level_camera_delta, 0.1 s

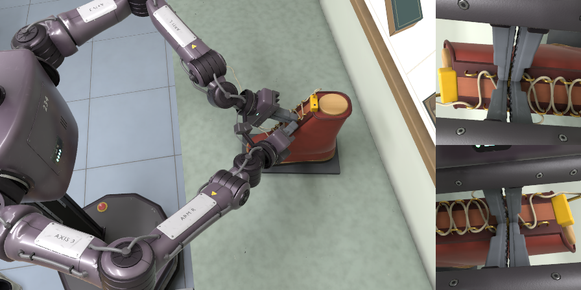R 127 887 573, 59 30 75, 48 -87 -3, 2. L 131 889 602, 87 48 -6, -48 88 3, 3. Base. Camera 1103, -7 86 51, 100 8 0

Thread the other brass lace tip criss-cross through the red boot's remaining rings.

R500500500500500500498 L500500500500500500515 B500500500
